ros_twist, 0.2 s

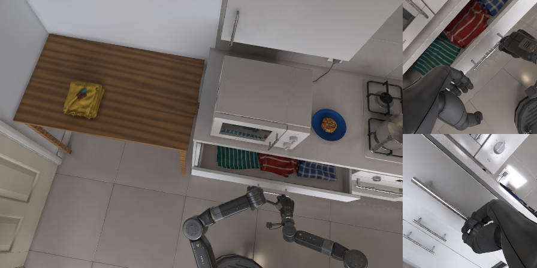R 609 -12 793, 46 8 -88, 87 15 47, 0, tips 16 41 123, 23 51 125, 5 46 123, -10 41 61, -22 41 55. L 515 161 992, -42 -5 -91, -90 12 41, 47, tips 15 -15 124, 21 -78 126, 4 -78 126, -13 -79 122, -28 -80 109. Base. Camera 274 438 2441, 34 4 -94, 26 -96 5

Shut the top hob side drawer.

right_twist: {linear: {x: 0.118, y: 0.013, z: -0.002}, angular: {x: 0.04, y: -0.19, z: 0.00}}
right_gripper: {position: 0.000}
right_thumb: {thumb_x: 0.000, thumb_y: 0.000, thumb_z: 0.000}
right_index: {index_x: 0.000, index_y: 0.000, index_z: 0.000}
right_middle: {middle_x: 0.000, middle_y: 0.000, middle_z: 0.000}
right_ring: {ring_x: 0.000, ring_y: 0.000, ring_z: 0.000}
right_little: {little_x: 0.000, little_y: 0.000, little_z: 0.000}
left_twist: {linear: {x: 0.000, y: 0.000, z: 0.000}, angular: {x: 0.00, y: 0.00, z: 0.00}}
left_gripper: {position: 0.048}
left_thumb: {thumb_x: 0.000, thumb_y: 0.000, thumb_z: 0.000}
left_index: {index_x: 0.000, index_y: 0.000, index_z: 0.000}
left_middle: {middle_x: 0.000, middle_y: 0.000, middle_z: 0.000}
left_ring: {ring_x: 0.000, ring_y: 0.000, ring_z: 0.000}
left_little: {little_x: 0.000, little_y: 0.000, little_z: 0.000}
cmd_vel: {linear: {x: 0.000, y: 0.000}, angular: {z: 0.00}}
